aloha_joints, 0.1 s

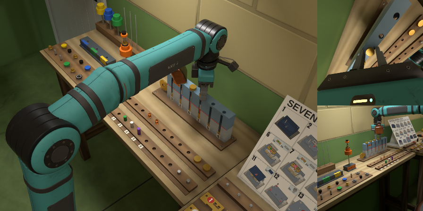R joints 8 3 93 0 84 -130, 684 -87 137, 0 0 -100, -85 -53 0, 31. Camera -64 -468 885, 57 44 -70, 60 -80 -1
[0.138, 0.052, 1.616, 0.000, 1.471, -2.273, 0.28]

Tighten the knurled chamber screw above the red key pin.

[0.138, 0.052, 1.617, 0.001, 1.471, -2.810, 0.28]
